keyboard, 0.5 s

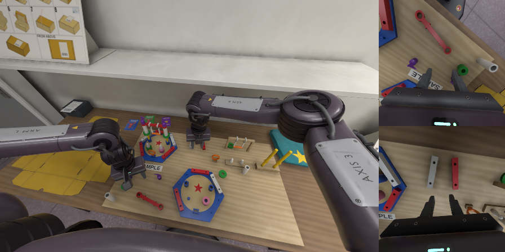R 42 554 378, 1 100 0, 100 -1 6, 36. L -225 552 211, 1 100 0, -93 1 -36, 50. Base. Camera 620, 0 73 69, 100 0 0

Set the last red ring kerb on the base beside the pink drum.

R> d36 f11 w37 L> a57 f18 s18
